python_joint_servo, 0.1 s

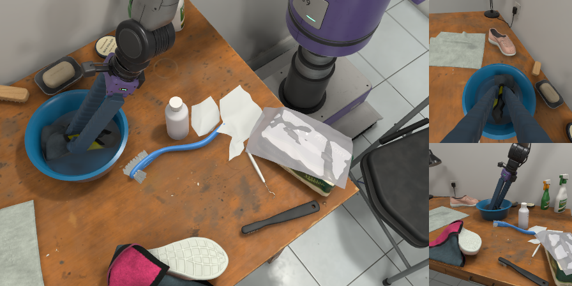R joints -6 47 108 82 -15 124, 885 -17 58, 46 -21 -86, -41 -91 0, 10. Torso joints 195. Camera 950 594 1153, -28 -33 -90, -81 59 3
arm.servo_j([-0.101, 0.824, 1.885, 1.439, -0.257, 2.165])
arm.gripper.move(0.010)
torso.move(0.195)

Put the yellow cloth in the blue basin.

arm.servo_j([-0.101, 0.825, 1.882, 1.451, -0.256, 2.152])
arm.gripper.move(0.038)
